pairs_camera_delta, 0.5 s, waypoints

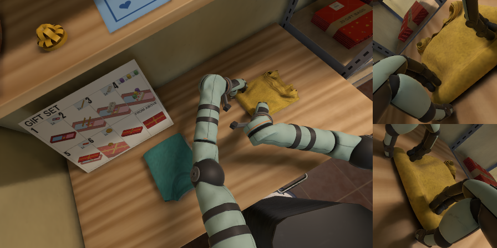R 278 -34 654, 23 22 95, 40 -91 11, 36, tips 13 15 104, 18 64 105, 4 64 105. L 218 -128 701, 29 27 92, -79 61 7, 32, tips 13 -17 104, 18 -62 105, 3 -62 105. Base. Camera 655, -17 -35 -92

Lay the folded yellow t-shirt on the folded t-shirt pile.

R: position x=+2 y=-2 z=+2 rotation rx=-0.1 ry=-0.1 rz=+0.1 grip=-10 thumb thumb_x=+0 thumb_y=+5 thumb_z=+0 index index_x=+0 index_y=-6 index_z=+1 middle middle_x=+0 middle_y=-6 middle_z=+0 | L: position x=+3 y=-1 z=+2 rotation rx=-0.2 ry=-0.1 rz=+0.0 grip=-11 thumb thumb_x=+0 thumb_y=-6 thumb_z=+0 index index_x=+0 index_y=+5 index_z=+0 middle middle_x=+0 middle_y=+7 middle_z=+0 | base forward=+0 left=+0 turn_left=+0.0
